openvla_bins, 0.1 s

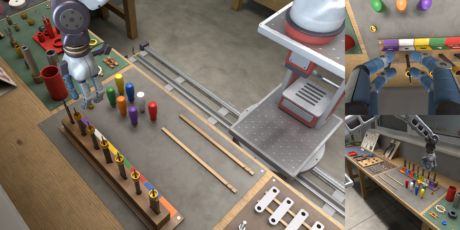R -234 -49 824, -8 68 73, 69 57 -45, 26, tips 18 -21 147, 18 21 146, -18 21 146, -18 -21 147. Camera 786, 0 -63 -78

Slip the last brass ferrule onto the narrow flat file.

125 125 147 122 123 132 54 128 128 128 128 128 128 128 128 128 128 128 128
